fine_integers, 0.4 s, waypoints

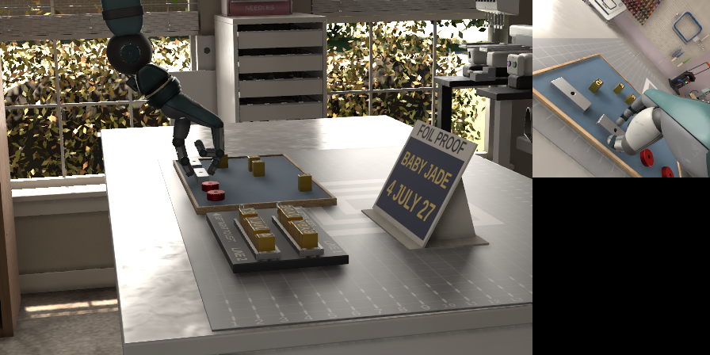R 75 -528 30, 0 0 -100, 0 -100 0, 12, tips 15 27 124, 15 65 125, 6 44 74. Base. Camera -1438 -362 348, 96 -18 -22, -19 -98 -2
7519,-52838,3004,31404,40,-25,1185,1504,2741,12392,1544,6473,12529,647,4380,7376,0,0,0

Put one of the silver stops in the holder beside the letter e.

7518,-52848,2692,31406,45,-20,463,1505,3240,12419,1545,6055,12526,566,4383,7424,13,0,0
